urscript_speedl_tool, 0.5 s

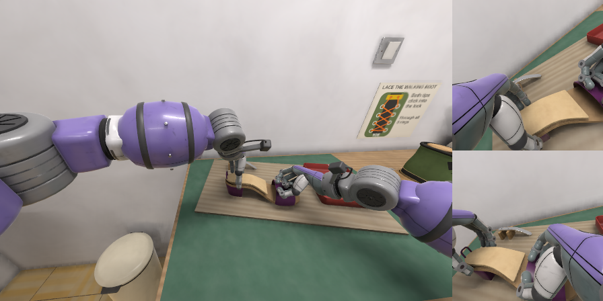R 153 316 360, -76 64 11, 12 -2 99, 10, tips 18 29 107, 18 64 106, 6 44 75, -10 40 66. L 44 298 390, 8 100 -2, -13 0 -99, 58, tips 15 -10 125, 21 -83 126, 4 -83 125, -12 -84 122. Base. Camera 369, 0 46 89, 100 0 0

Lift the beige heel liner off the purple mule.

speedl(in_tool([0.000, 0.000, 0.000, 0.00, 0.00, 0.00]), a=5) # right
rq_move(226) # right
set_thumb([0.000, 0.000, 0.000]) # right
set_index([-0.002, 0.002, 0.001]) # right
set_middle([0.000, 0.000, 0.000]) # right
set_ring([0.000, 0.000, 0.000]) # right
speedl(in_tool([0.000, 0.000, 0.000, 0.00, 0.00, 0.00]), a=5) # left
rq_move(173) # left
set_thumb([0.002, -0.021, -0.003]) # left
set_index([0.000, 0.018, -0.002]) # left
set_middle([0.000, 0.014, -0.002]) # left
set_ring([0.000, 0.023, 0.000]) # left
set_base([0.000, 0.000, 0.000])
